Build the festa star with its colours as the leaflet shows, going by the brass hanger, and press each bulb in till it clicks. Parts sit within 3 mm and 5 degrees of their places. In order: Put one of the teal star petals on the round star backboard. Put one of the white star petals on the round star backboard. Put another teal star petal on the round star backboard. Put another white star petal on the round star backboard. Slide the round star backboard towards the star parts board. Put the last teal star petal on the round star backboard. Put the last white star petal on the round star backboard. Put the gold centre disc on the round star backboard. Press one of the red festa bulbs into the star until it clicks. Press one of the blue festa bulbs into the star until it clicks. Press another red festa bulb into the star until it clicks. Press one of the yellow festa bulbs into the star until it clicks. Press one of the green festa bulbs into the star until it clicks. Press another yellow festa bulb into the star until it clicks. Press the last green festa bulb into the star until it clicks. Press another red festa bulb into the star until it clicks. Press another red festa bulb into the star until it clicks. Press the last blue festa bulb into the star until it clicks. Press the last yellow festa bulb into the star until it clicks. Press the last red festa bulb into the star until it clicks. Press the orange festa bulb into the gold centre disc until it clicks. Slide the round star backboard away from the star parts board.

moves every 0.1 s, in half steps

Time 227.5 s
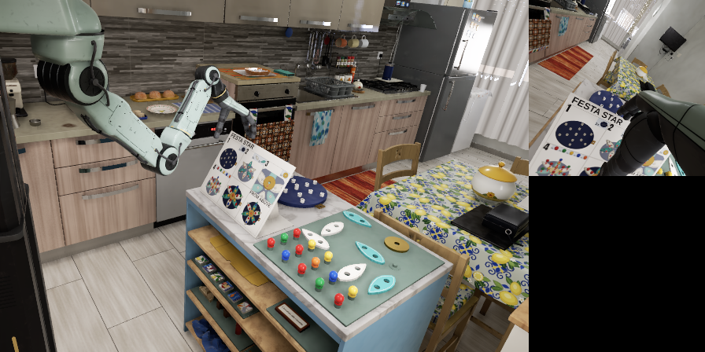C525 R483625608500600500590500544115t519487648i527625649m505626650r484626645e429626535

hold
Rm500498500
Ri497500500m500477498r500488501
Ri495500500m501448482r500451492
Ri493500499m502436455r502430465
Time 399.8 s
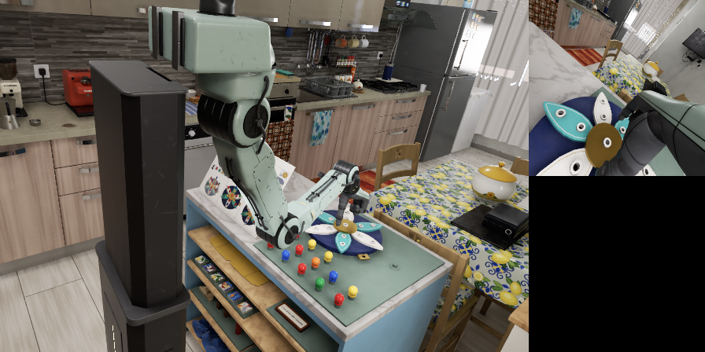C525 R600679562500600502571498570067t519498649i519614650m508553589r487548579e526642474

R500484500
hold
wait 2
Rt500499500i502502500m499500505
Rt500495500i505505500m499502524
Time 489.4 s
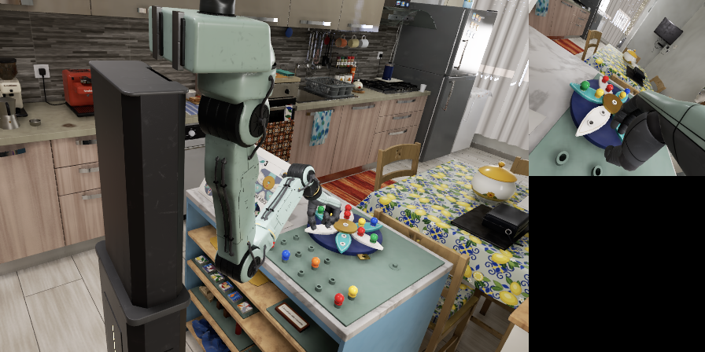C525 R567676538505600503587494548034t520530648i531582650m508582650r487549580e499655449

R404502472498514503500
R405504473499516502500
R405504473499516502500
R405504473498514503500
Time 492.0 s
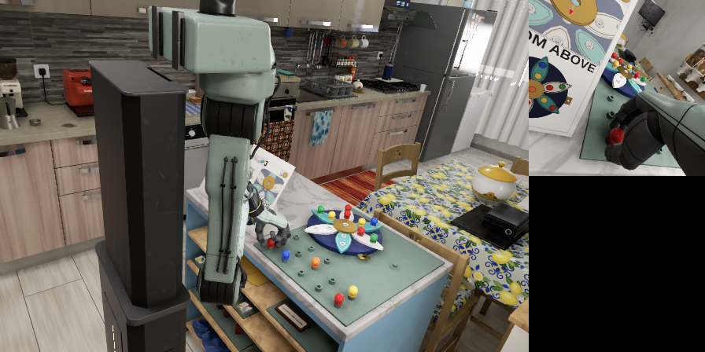C525 R527692526505600502596495529028t520532648i531579650m508579650r487549580e491655428

Rt500504500i500494500m500495500
Rt500503500i500494500m500495500
Rt500503500i500494500m500495500
Rt500504500i500494500m500495500
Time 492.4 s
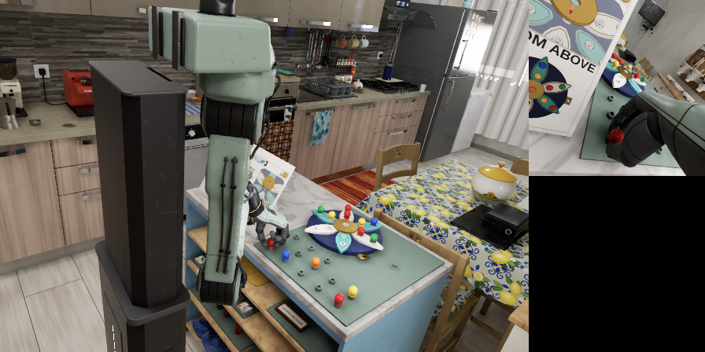C525 R527692526505600502596495529018t520536649i531572651m508573650r487549580e491655428

Ri500499499m500495500
Rt500502499i500496498m500498499
Rt501509498i499493498m500496498r500500498
Rt501512497i499492498m500495497r500500496
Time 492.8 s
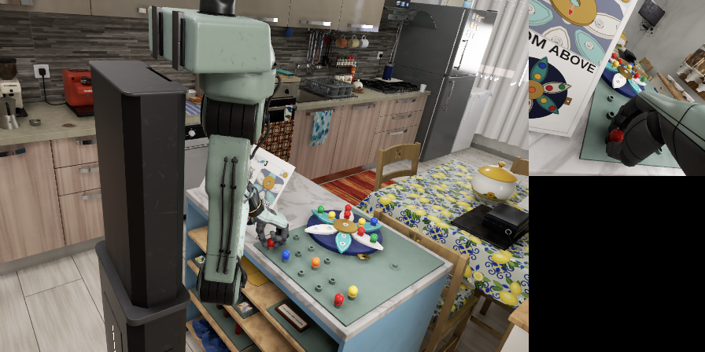C525 R527692526505600502596495529015t520537648i531570650m508571650r487549579e491655428

Rt501512497
R500496500t501512497i498492498m499494498r500500496
R500488500r500500497
R500478500r500500497
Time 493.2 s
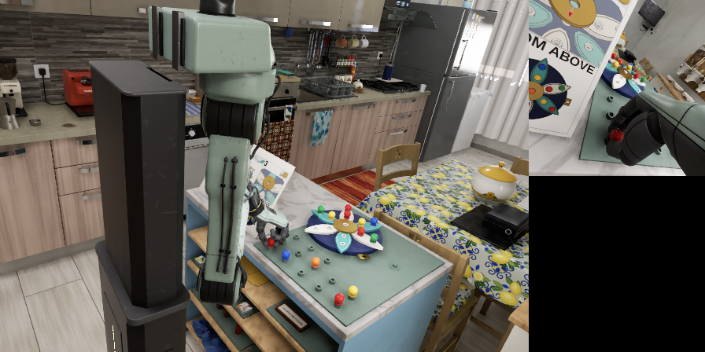C525 R527691526505600502596495529013t519538649i531569651m508570650r487549574e491655429

R500470500m500494497r500501497
R502462501
R504450501500498500500r500501497
R514448507498488499500
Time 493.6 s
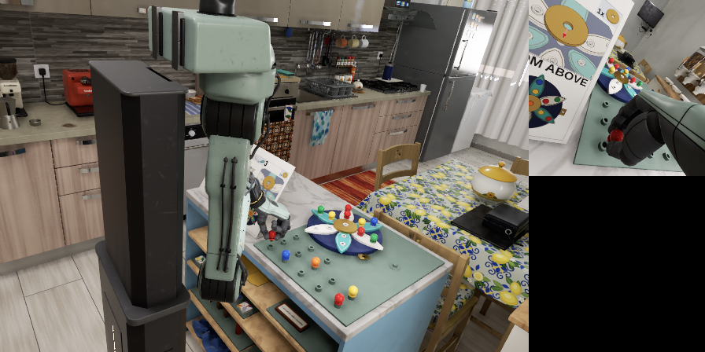C525 R527682526505600502595495529013t519538649i531569651m508570650r487550571e491656431

R531456518498478499500t502513496r500501497
R544468524499470502500t502515496i498492497
R550480526500466500500t502516495i498491496m500493497r500501498
R552486527501464498500t502518494i498490496r500501499
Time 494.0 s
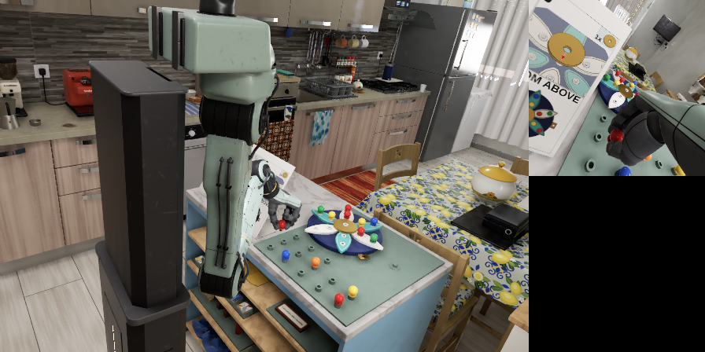C525 R536675531504600502587495549013t519538648i531569650m508570650r487551568e492656435

R550492526500464500500
R550496526502466501500
R552498527503464499500t502517495
R550500526501464498500
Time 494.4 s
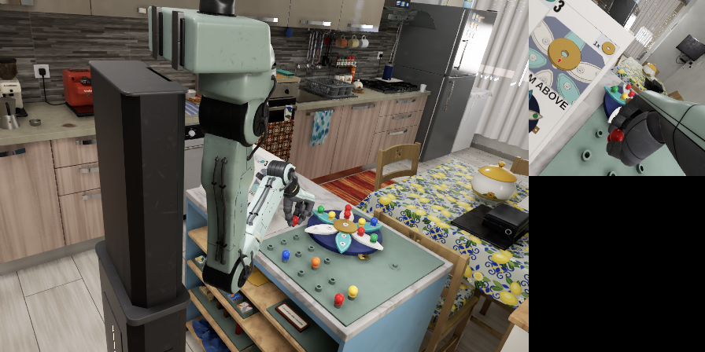C525 R547673537503600503570496572012t520538648i531569650m509570650r487552567e494655441

R549500528501464498500
R549500528503466499500
R550500526502466501500
R552500527500464500500
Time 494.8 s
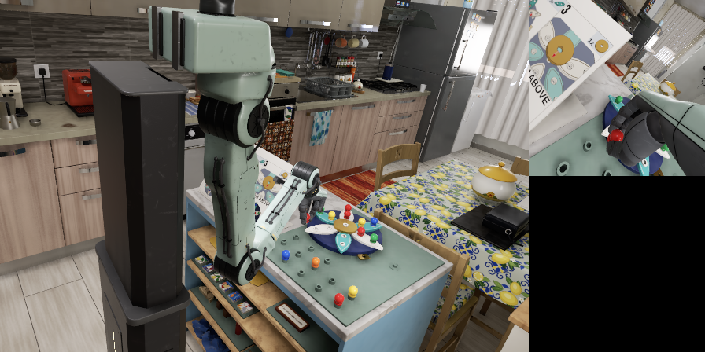C525 R558674543502600504547495588012t520538648i531569650m509570650r487552567e502654449

R552500527501464498500
R550500526503466499500
R550498526502466501500
R550500526500464500500
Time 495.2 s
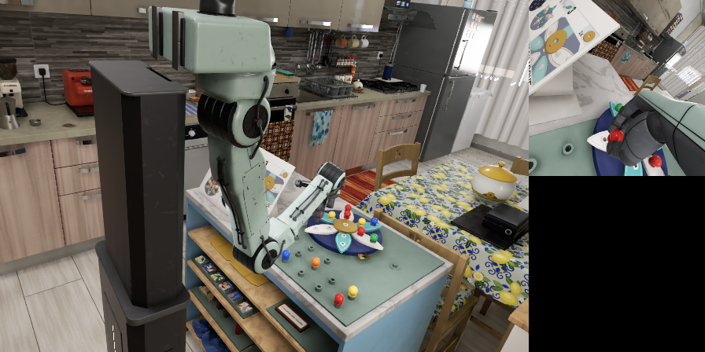C525 R570674550501600505521495598012t520538648i531569650m509570650r487552567e513651458

R550504526500464500500
R547508527500468500500
R542512523500472500500
R532520517501478498500
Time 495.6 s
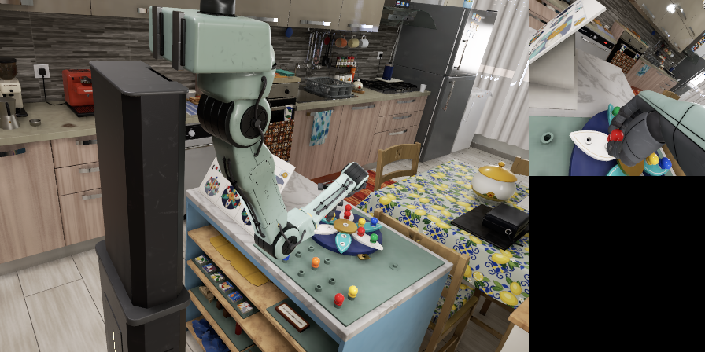C525 R580676555499600504495496600012t520538648i531569650m509570650r487552567e526644467

R522530510501484498500
R510532507502492501500
R503526502
R502516501501500498500t503515496i498491497m499493497
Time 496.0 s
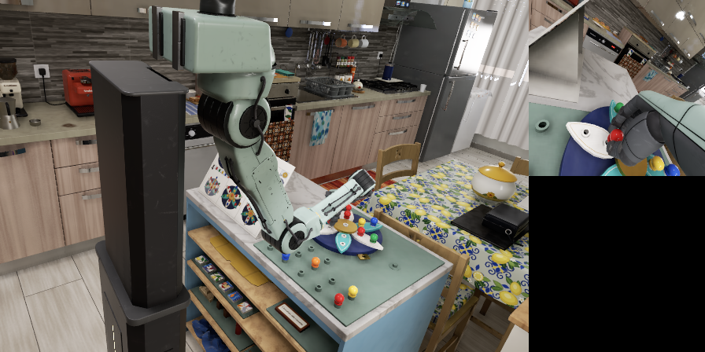C525 R583682557499600505488495599012t520538648i531569650m509570650r487552567e530642469

Rt502512497i499493498m499494498
hold
hold
R499502502m500495497
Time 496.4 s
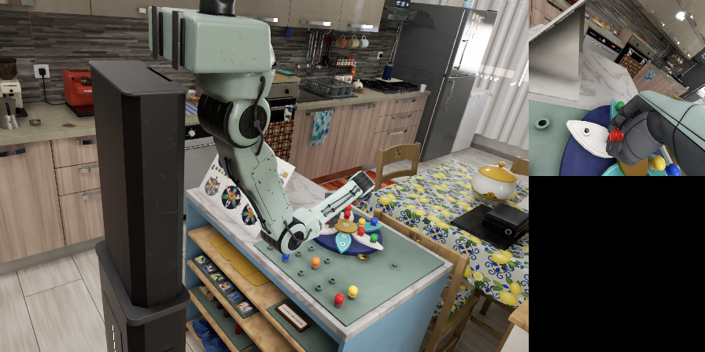C525 R584683557499600505488495599013t520538648i531569650m508569650r487552567e529643469

R498504503
R497506501
R498508499
R500508500
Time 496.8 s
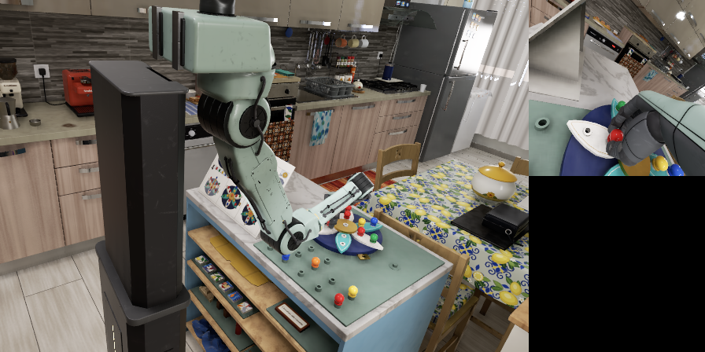C525 R583684558499600505488495599013t520538648i531569650m508570650r487552567e529643469

R500508500
hold
hold
hold
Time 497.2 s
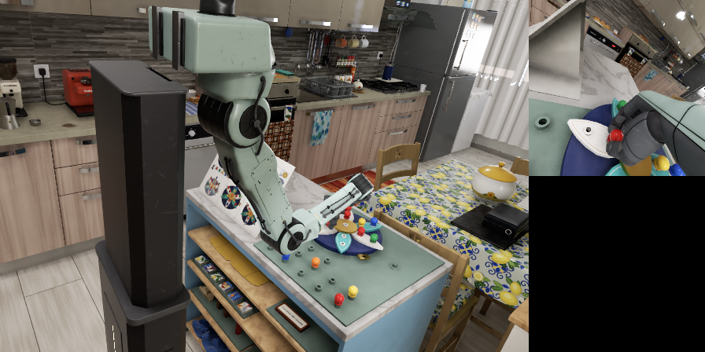C525 R583685558499600505488495599013t520538648i531569650m508570650r487552567e529643469

R500508500
R500516500
R500522500
R498526499t503515496i498492497m499494498
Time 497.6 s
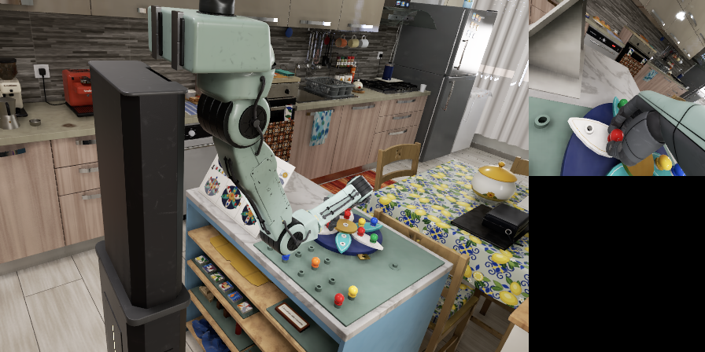C525 R583687558500600506488494599012t520538648i531569650m508569649r487552567e529643469

R498532499t503516495i498491497
R500534500t501515496
R500536500m500493497r500500501
R500532500t501511497i498493498m500495498
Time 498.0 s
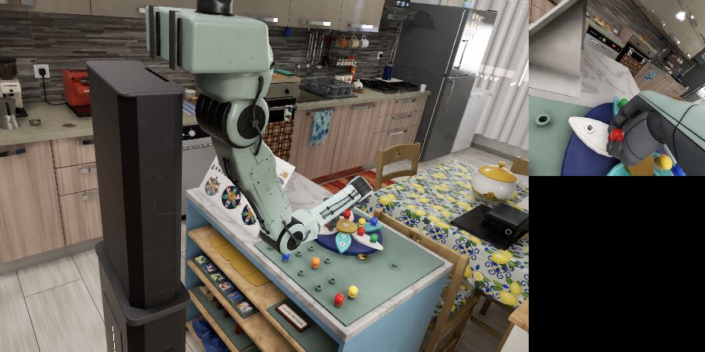C525 R583687558500600506488495599012t520538648i532569650m508570649r487552568e529643469

R500522500t500506499i498495499m500497499r500499502
R498510499t500505499m500498499r500499504
R498500499
R498494499r500499504
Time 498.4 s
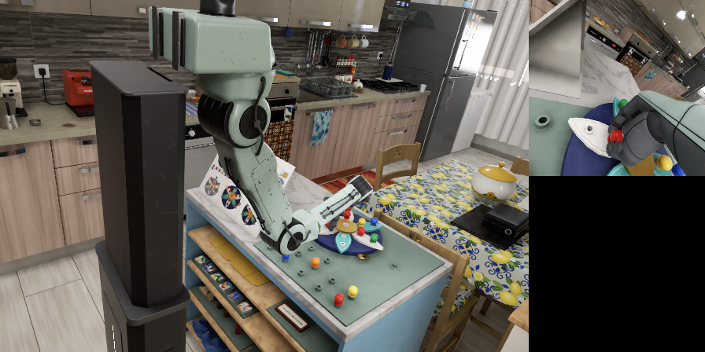C525 R583687558499600505488495599014t519537648i531569651m508570649r487550572e529643469

Rt501508498m500497499
Rt501509498i499495498r500499500
Rt501510497i499494497m500496498r500500498
R500496500t502511498m500495498
Rt501508498i499495498m500496498
R500496500t500503500i500498500m500499500r500500501
R500498500t500499500i500500501m500501500
Ri500501500
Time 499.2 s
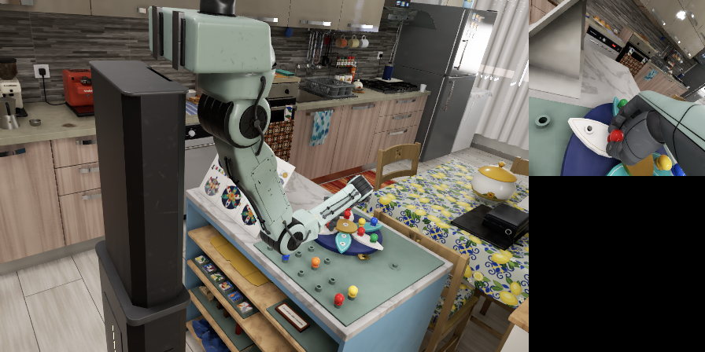C525 R583687558499600505488495599015t519537649i531570651m508571650r487550572e529643469

R500494500t500499500m500501500
R500484500i499501500m500501500
R498472499t500497500i499503500m500503500
R499460497t500494499i499508499m500508499r500499502
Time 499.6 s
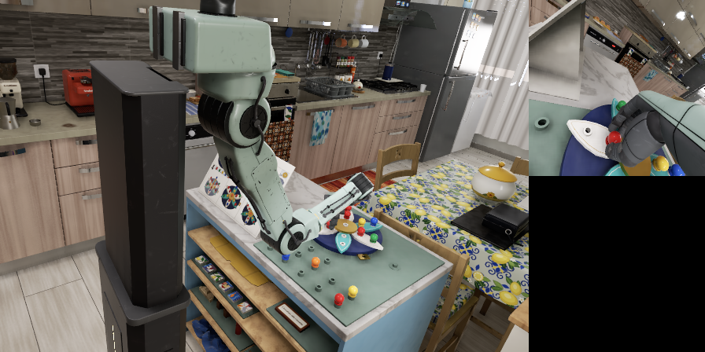C525 R583684558500600505488495599022t519533649i531573651m508574651r487550572e529643469

R494456491t500492499i500515499m500510499r500499505
R475470473499496502500t500495500i500509500m500507500r500499505
R456486454499490502500t500499500i500503500r500500504
R443496438500488500500t500503500i500498500r500500503
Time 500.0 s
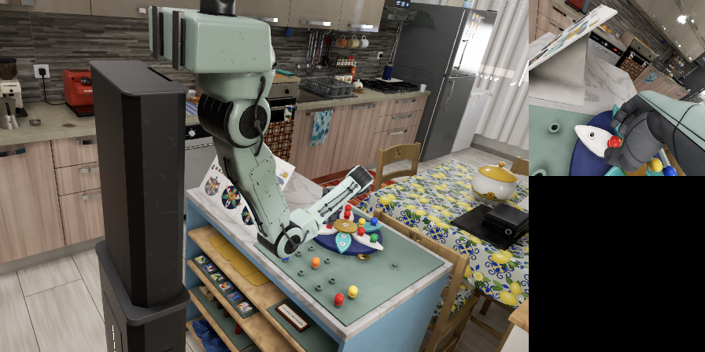C525 R578676552499600505484495599038t519527649i530584650m508583650r487548578e526645465

R437500429500488500500
R435502425499488502500i500499500
R434502427498486503500t500501500
R434504427497486501500
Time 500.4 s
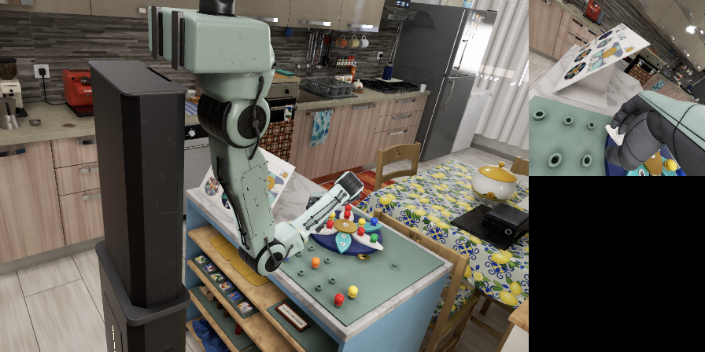C525 R563676536499600506475494597034t519530648i530582650m508583650r487549580e514651454

R434504427497488501500
R434502427498488503500
R434502429498486503500
R443508438499488502500
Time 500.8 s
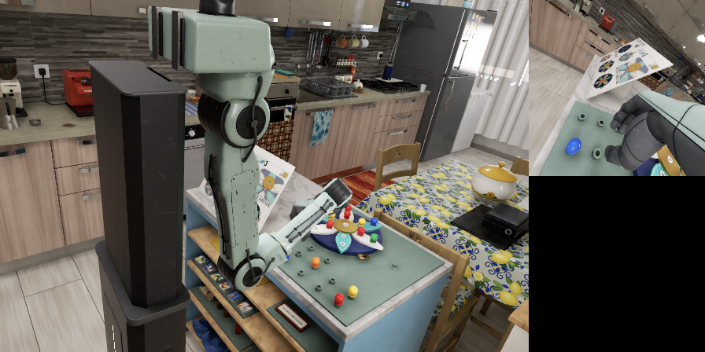C525 R549676520499600505466494594034t519530648i530582650m508583650r487549580e502655443

R452516446499490502500
R463522461
R475528473497496501500
R488526485497496501500
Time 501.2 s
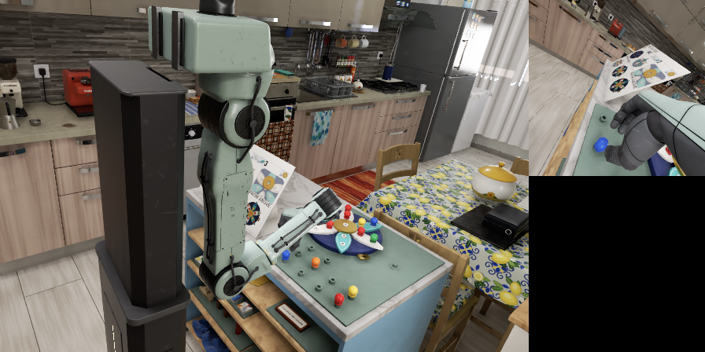C525 R540681511499600505461495592034t519530648i530582650m508583650r487549580e492656436

R498520496
R500510500
hold
hold
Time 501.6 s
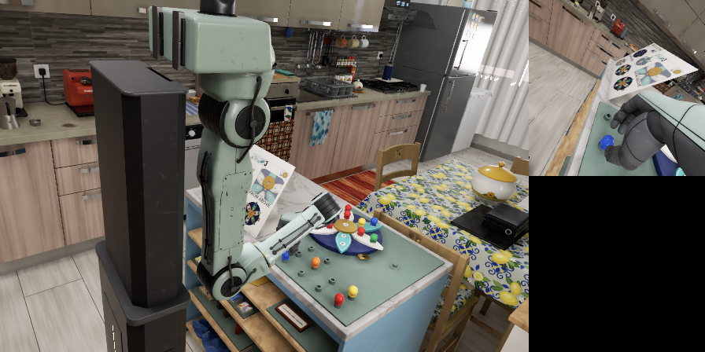C525 R540683510498600504460495592034t519530648i530582650m508583650r487549580e491656435

R500514500
R500530500
R500536500
R500534500
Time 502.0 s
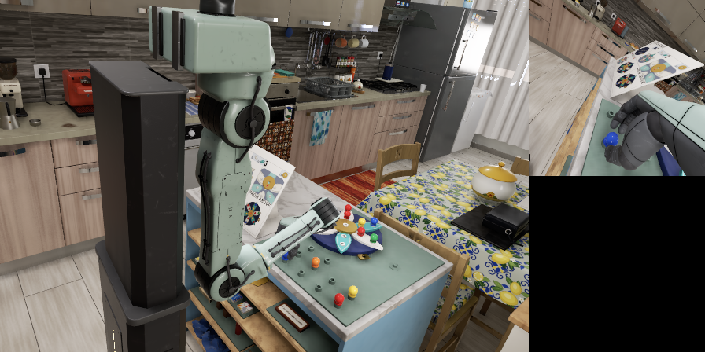C525 R540689510498600504460495592034t519530648i530582650m508583650r487549580e490656435

R498524499
R500514500
R501506498
hold
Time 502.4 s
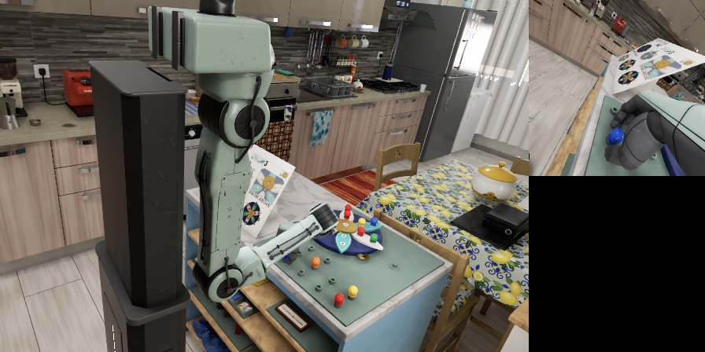C525 R540692510498600504460495592034t519530648i530582650m508583650r487549580e489656434

hold
hold
Rt500503500i500495500m500496500
Rt500504500i500494500m500495500
Rt500504500i500494500m500494500
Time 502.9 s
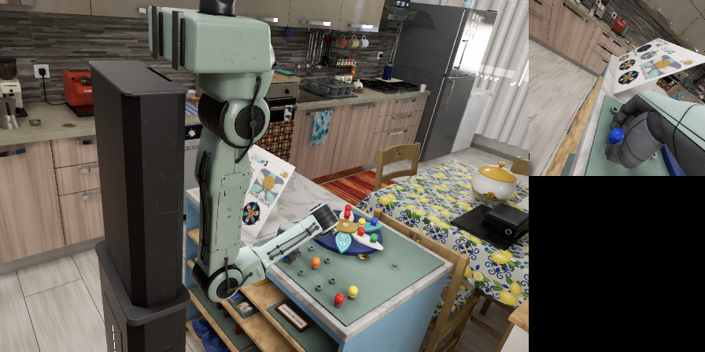C525 R540692510498600504460495592026t519533648i530578650m508579650r487549580e489656434

Rt500504500i500493499m500494499
Rt500504500i500494499m500494499
Ri500494500m500495500
Rt500504500i500501500m500496500
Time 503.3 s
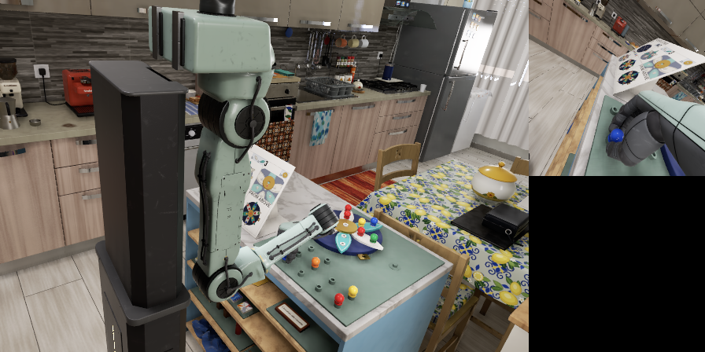C525 R540692510498600504460495592017t519537649i531572650m508573650r487549580e489656434

R500500500t500504500i500501500m500501500
Rt500505499i500496499m500498499r500500499
Rt501510497i499493498m500495498r500500496
R500496500t501509497
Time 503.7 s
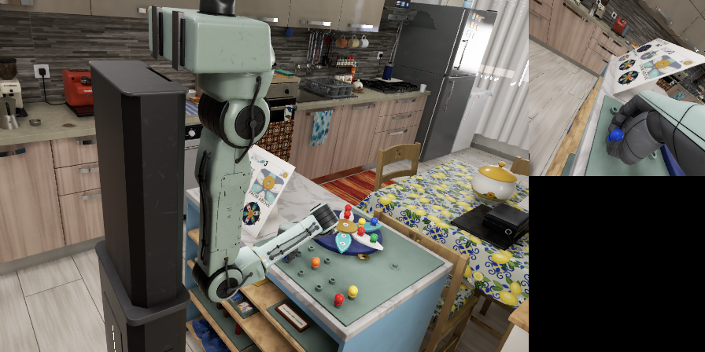C525 R540692510498600504460495592014t520539648i531571650m508572650r487549577e489656434

R500488500t501510497i499494498m500494498r500500496
R500478500r500500497
R500470500r500500497
R501460503r500501497
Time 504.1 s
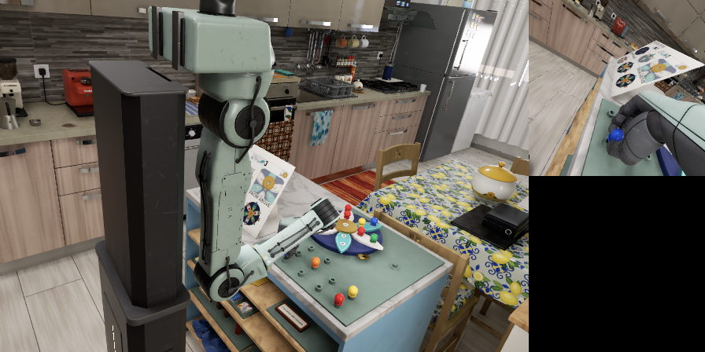C525 R540687510498600504460495592014t520539648i531571650m508572650r487549573e490656434

R504450505500502500500
R514448519500508500500r500501497
R529452543499518502500
R544464563499526502500r500501497
